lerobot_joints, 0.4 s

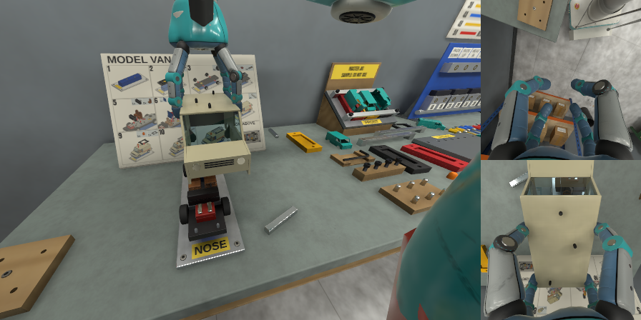R joints 73 57 -57 116 92 -98 55, 403 -202 189, 0 0 -100, 95 32 0, 109, tips 0 -61 124, 61 0 124, 0 61 124, -61 0 124. L joints 116 81 -105 127 -69 75 -80, 354 280 239, 0 0 -100, -78 -62 -1, 44, tips 0 29 123, 29 0 123, 0 -28 123, -29 0 123. Torso joints 486. Base. Head -41 32. Camera 145 -58 251, 64 -55 -53, -65 -76 0
{"right_j1.pos": 73.3, "right_j2.pos": 56.6, "right_j3.pos": -57.3, "right_j4.pos": 115.8, "right_j5.pos": 91.8, "right_j6.pos": -98.4, "right_j7.pos": 54.6, "right_grip.pos": 86, "right_thumb_x.pos": 0.0, "right_thumb_y.pos": -61.2, "right_thumb_z.pos": 124.0, "right_index_x.pos": 60.7, "right_index_y.pos": 0.0, "right_index_z.pos": 124.0, "right_middle_x.pos": 0.0, "right_middle_y.pos": 61.1, "right_middle_z.pos": 123.7, "right_ring_x.pos": -60.7, "right_ring_y.pos": 0.0, "right_ring_z.pos": 123.8, "left_j1.pos": 116.4, "left_j2.pos": 81.1, "left_j3.pos": -105.4, "left_j4.pos": 127.4, "left_j5.pos": -68.6, "left_j6.pos": 74.5, "left_j7.pos": -80.2, "left_grip.pos": 35, "left_thumb_x.pos": 0.0, "left_thumb_y.pos": 28.8, "left_thumb_z.pos": 123.1, "left_index_x.pos": 28.8, "left_index_y.pos": 0.0, "left_index_z.pos": 123.0, "left_middle_x.pos": 0.0, "left_middle_y.pos": -28.4, "left_middle_z.pos": 123.0, "left_ring_x.pos": -28.7, "left_ring_y.pos": 0.0, "left_ring_z.pos": 123.2, "t1.pos": 485.6, "forward.pos": 0.0, "left.pos": 0.0, "turn_left.pos": 0.0, "pan.pos": -40.5, "tilt.pos": 31.9}

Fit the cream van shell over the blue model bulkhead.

{"right_j1.pos": 71.4, "right_j2.pos": 51.0, "right_j3.pos": -60.7, "right_j4.pos": 114.0, "right_j5.pos": 86.5, "right_j6.pos": -95.9, "right_j7.pos": 56.8, "right_grip.pos": 74, "right_thumb_x.pos": 0.0, "right_thumb_y.pos": -21.0, "right_thumb_z.pos": 119.7, "right_index_x.pos": 1.9, "right_index_y.pos": 0.0, "right_index_z.pos": 110.8, "right_middle_x.pos": 0.0, "right_middle_y.pos": 1.4, "right_middle_z.pos": 109.5, "right_ring_x.pos": -1.2, "right_ring_y.pos": 0.0, "right_ring_z.pos": 110.4, "left_j1.pos": 116.4, "left_j2.pos": 81.2, "left_j3.pos": -105.4, "left_j4.pos": 127.4, "left_j5.pos": -68.6, "left_j6.pos": 74.5, "left_j7.pos": -80.3, "left_grip.pos": 35, "left_thumb_x.pos": 0.0, "left_thumb_y.pos": 28.9, "left_thumb_z.pos": 123.1, "left_index_x.pos": 29.2, "left_index_y.pos": 0.0, "left_index_z.pos": 123.4, "left_middle_x.pos": 0.0, "left_middle_y.pos": -29.4, "left_middle_z.pos": 123.5, "left_ring_x.pos": -29.2, "left_ring_y.pos": 0.0, "left_ring_z.pos": 123.4, "t1.pos": 485.7, "forward.pos": 0.0, "left.pos": 0.0, "turn_left.pos": 0.0, "pan.pos": -40.5, "tilt.pos": 31.9}
